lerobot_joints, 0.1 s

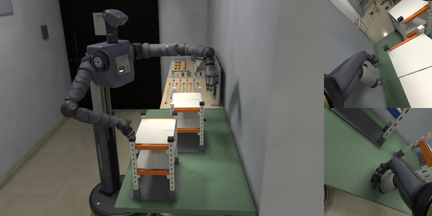R joints 17 58 -69 110 5 -38 57, 383 -218 16, 0 0 -100, 93 38 0, 22, tips 15 29 124, 24 66 125, 6 66 125, -9 40 60, -21 40 54. L joints 90 31 -86 66 105 -60 -25, 670 113 369, -2 -4 -100, -55 84 -2, 40, tips 15 -19 125, 24 -74 125, 6 -74 125, -10 -40 66, -21 -39 60. Torso joints 859. Base. Camera 1325 -1472 903, -49 79 -36, 86 52 -4
{"right_j1.pos": 17.2, "right_j2.pos": 57.8, "right_j3.pos": -68.8, "right_j4.pos": 110.3, "right_j5.pos": 4.6, "right_j6.pos": -38.1, "right_j7.pos": 57.4, "right_grip.pos": 23, "right_thumb_x.pos": 15.1, "right_thumb_y.pos": 29.4, "right_thumb_z.pos": 124.0, "right_index_x.pos": 23.7, "right_index_y.pos": 66.2, "right_index_z.pos": 125.3, "right_middle_x.pos": 6.0, "right_middle_y.pos": 66.4, "right_middle_z.pos": 124.9, "right_ring_x.pos": -9.4, "right_ring_y.pos": 40.0, "right_ring_z.pos": 59.9, "right_little_x.pos": -20.8, "right_little_y.pos": 39.6, "right_little_z.pos": 54.4, "left_j1.pos": 89.9, "left_j2.pos": 30.8, "left_j3.pos": -85.5, "left_j4.pos": 65.9, "left_j5.pos": 105.3, "left_j6.pos": -59.6, "left_j7.pos": -25.2, "left_grip.pos": 42, "left_thumb_x.pos": 15.0, "left_thumb_y.pos": -19.0, "left_thumb_z.pos": 124.6, "left_index_x.pos": 23.9, "left_index_y.pos": -74.3, "left_index_z.pos": 125.4, "left_middle_x.pos": 6.3, "left_middle_y.pos": -74.2, "left_middle_z.pos": 125.2, "left_ring_x.pos": -9.8, "left_ring_y.pos": -40.0, "left_ring_z.pos": 65.8, "left_little_x.pos": -21.4, "left_little_y.pos": -38.8, "left_little_z.pos": 59.6, "t1.pos": 859.1, "forward.pos": 0.0, "left.pos": 0.0, "turn_left.pos": 0.0}

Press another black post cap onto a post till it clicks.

{"right_j1.pos": 17.3, "right_j2.pos": 57.9, "right_j3.pos": -68.8, "right_j4.pos": 110.5, "right_j5.pos": 4.8, "right_j6.pos": -38.2, "right_j7.pos": 57.4, "right_grip.pos": 8, "right_thumb_x.pos": 17.2, "right_thumb_y.pos": 47.7, "right_thumb_z.pos": 118.3, "right_index_x.pos": 22.7, "right_index_y.pos": 56.6, "right_index_z.pos": 123.1, "right_middle_x.pos": 5.5, "right_middle_y.pos": 58.0, "right_middle_z.pos": 121.9, "right_ring_x.pos": -10.4, "right_ring_y.pos": 40.0, "right_ring_z.pos": 57.4, "right_little_x.pos": -20.6, "right_little_y.pos": 39.6, "right_little_z.pos": 52.8, "left_j1.pos": 89.9, "left_j2.pos": 30.8, "left_j3.pos": -85.5, "left_j4.pos": 65.9, "left_j5.pos": 105.3, "left_j6.pos": -59.6, "left_j7.pos": -25.2, "left_grip.pos": 42, "left_thumb_x.pos": 15.1, "left_thumb_y.pos": -18.5, "left_thumb_z.pos": 124.7, "left_index_x.pos": 23.9, "left_index_y.pos": -74.5, "left_index_z.pos": 125.5, "left_middle_x.pos": 5.6, "left_middle_y.pos": -74.4, "left_middle_z.pos": 125.1, "left_ring_x.pos": -9.9, "left_ring_y.pos": -40.0, "left_ring_z.pos": 65.9, "left_little_x.pos": -21.1, "left_little_y.pos": -38.7, "left_little_z.pos": 59.4, "t1.pos": 859.1, "forward.pos": 0.0, "left.pos": 0.0, "turn_left.pos": 0.0}
